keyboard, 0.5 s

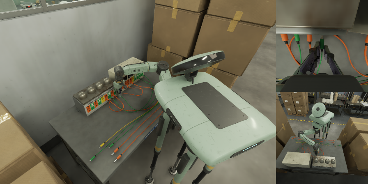R -142 886 963, -4 100 3, 63 0 78, 11. Base. Camera 952, 2 67 75, 100 -3 0

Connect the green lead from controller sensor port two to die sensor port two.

> a1 f2 x11
